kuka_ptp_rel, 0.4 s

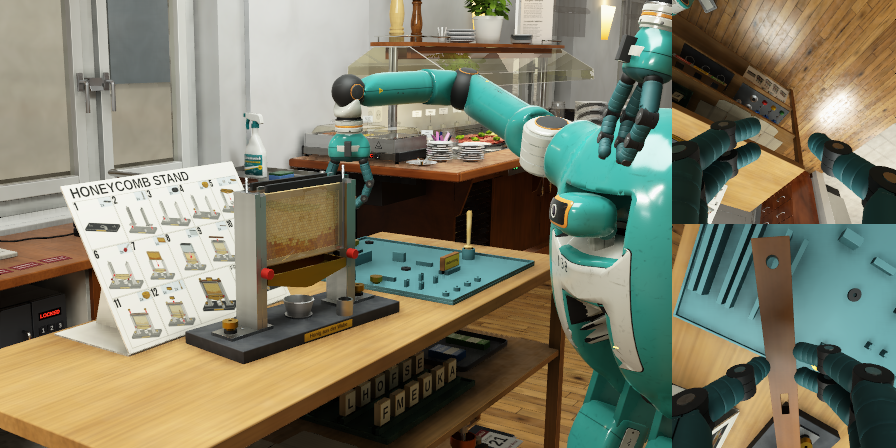R joints 93 116 -81 104 -72 89 38, 335 -532 169, -2 -1 -100, -87 50 1, 18, tips 0 -20 145, 12 15 147, -12 16 147. L joints 112 97 -56 109 -63 105 110, 376 324 365, 26 -10 -96, 44 90 3, 38, tips 0 28 146, 12 -27 146, -12 -27 147. Torso joints 470. Base. Camera 1136 1139 480, -41 -89 -19, -91 42 0

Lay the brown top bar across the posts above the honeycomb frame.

R: PTP_REL {A1 3.54, A2 -15.82, A3 5.88, A4 -10.71, A5 -1.41, A6 7.80, A7 34.75}
R: GRIP(3.7)
L: GRIP(38.0)
